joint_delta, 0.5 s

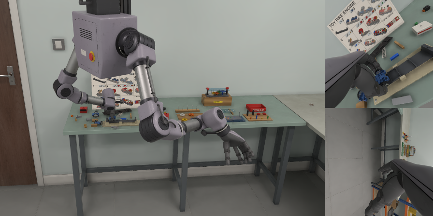R joints -26 41 110 0 -66 6, 321 -551 192, -23 -61 -76, 95 2 -30, 96, tips 15 -12 123, 26 105 124, 5 106 125, -16 106 122, -40 102 103. L joints -30 13 96 -29 -54 83, 250 432 53, 0 0 -100, -49 -87 0, 43, tips 15 -17 124, 23 -75 125, 5 -75 125, -12 -42 56, -28 -39 51. Torso joints 646. Base. Camera -653 -1281 934, 56 73 -39, 80 -60 2

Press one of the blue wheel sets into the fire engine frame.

L499501488495510502485t502482497i499509498m500509498r500500500l500500500 B500500500
